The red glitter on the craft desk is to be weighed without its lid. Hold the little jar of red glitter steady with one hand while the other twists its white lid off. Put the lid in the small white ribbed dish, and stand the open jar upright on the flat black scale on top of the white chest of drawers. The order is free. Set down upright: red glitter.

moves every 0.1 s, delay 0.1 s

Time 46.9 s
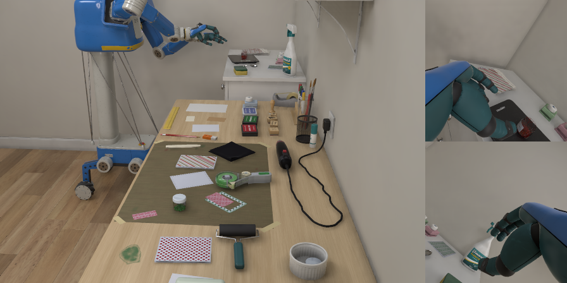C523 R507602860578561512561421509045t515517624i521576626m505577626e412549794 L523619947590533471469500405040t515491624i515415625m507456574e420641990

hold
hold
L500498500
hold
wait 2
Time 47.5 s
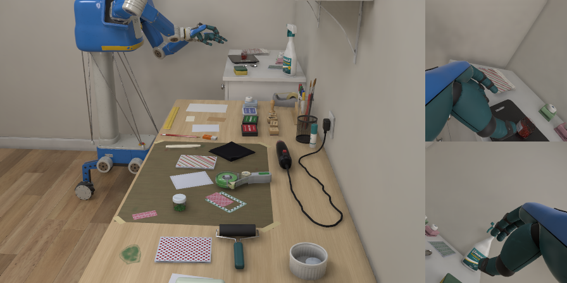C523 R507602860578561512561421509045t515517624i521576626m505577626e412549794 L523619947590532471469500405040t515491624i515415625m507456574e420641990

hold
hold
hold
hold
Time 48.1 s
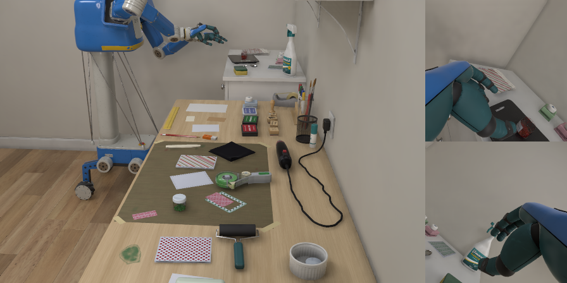C523 R507602860578561512561421509045t515517624i521576626m505577626e412549794 L523619947590532471469500405040t515491624i515415625m507456574e420641990

done
